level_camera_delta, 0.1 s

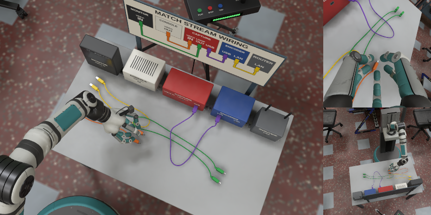R -114 1311 309, 62 75 -23, -61 28 -74, 36, tips 0 -26 147, 24 -8 146, 15 21 146, -15 20 146, -25 -8 147. Base. Camera 1403, 0 95 30, 100 0 0

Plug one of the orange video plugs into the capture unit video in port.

R488524496491507499501t500500500i500500500m500500500r500500500l500500500 B500500500
